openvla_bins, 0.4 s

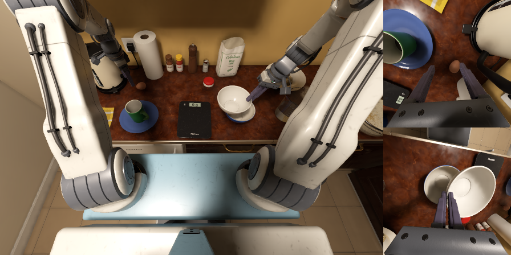R 259 -126 657, -30 44 85, -95 -13 -27, 4. L -313 -240 743, -1 42 91, -61 -72 33, 62. Camera 671, 0 -47 -88

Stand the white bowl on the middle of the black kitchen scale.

55 143 129 128 128 128 0 141 117 175 137 146 168 198
